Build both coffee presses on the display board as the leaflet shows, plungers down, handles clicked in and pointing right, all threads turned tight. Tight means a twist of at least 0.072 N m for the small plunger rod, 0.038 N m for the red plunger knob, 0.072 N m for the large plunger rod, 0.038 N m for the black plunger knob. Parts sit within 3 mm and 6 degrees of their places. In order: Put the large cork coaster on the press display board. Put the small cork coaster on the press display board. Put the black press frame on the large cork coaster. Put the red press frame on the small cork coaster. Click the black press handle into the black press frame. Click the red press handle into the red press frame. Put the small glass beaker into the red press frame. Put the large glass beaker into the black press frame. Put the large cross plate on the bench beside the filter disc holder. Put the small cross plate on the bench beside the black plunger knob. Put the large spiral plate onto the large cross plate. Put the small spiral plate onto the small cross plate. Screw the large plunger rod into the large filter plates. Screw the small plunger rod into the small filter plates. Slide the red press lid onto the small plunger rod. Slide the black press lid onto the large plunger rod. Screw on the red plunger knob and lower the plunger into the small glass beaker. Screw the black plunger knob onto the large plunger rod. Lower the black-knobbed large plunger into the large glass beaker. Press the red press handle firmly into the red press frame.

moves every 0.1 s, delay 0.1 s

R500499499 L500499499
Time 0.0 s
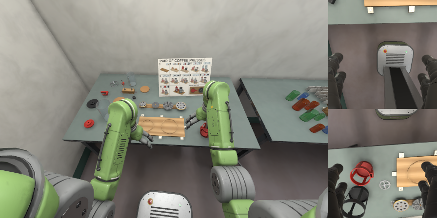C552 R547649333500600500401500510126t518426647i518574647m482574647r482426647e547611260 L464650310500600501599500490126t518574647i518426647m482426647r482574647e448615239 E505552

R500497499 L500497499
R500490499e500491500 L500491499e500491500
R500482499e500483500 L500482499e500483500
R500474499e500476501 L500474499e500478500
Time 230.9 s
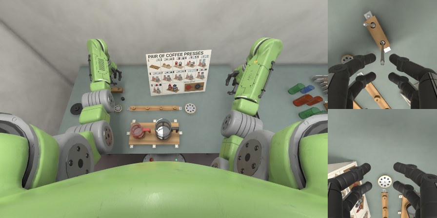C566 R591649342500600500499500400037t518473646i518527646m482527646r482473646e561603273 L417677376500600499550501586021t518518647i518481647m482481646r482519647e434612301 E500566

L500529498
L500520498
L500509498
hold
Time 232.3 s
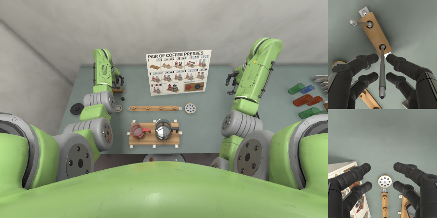C566 R591649342500600500499500400037t518473646i518527646m482527646r482473646e561603273 L417688376500600500550500586011t518513647i518486647m482486647r482514647e434615301 E500566

Lt500495500i500505500m500505500r500495500
Lt500497500i500503500m500505500r500495500
Lt500500499i500500499m500505500r500495500
Lt500496498i500506497m500503498r500496498
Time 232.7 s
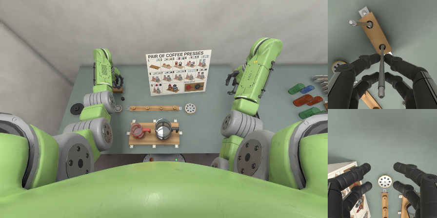C566 R591649342500600500499500400037t518473646i518527646m482527646r482473646e561603273 L417688376500600500550500586003t518509647i518489648m482492647r482508647e434615301 E500566

Lt500492497i500511496m500507496r500492496
Lt500490496i500514494m500510494r500490494
hold
hold
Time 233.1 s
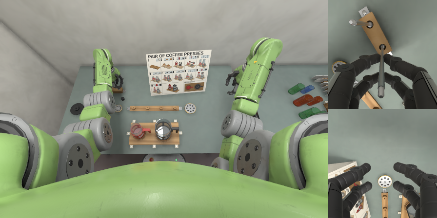C566 R591649342500600500499500400037t518473646i518527646m482527646r482473646e561603273 L417688376500600500550500586001t518507647i518490647m482494646r482506646e434615301 E500566

L500491499
L500482499m500509496
L501468499
L504459497500502500500
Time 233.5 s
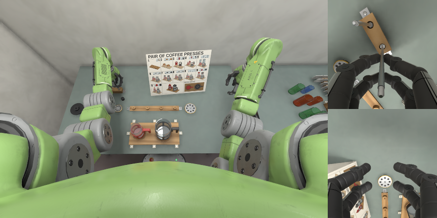C566 R591649342500600500499500400037t518473646i518527646m482527646r482473646e561603273 L417685376500600500550500587001t518507647i518491647m482494645r482506645e434615300 E500566

L515463493500507500500
L529476489500512500500
L542489485499518500500
L550497483499521500500
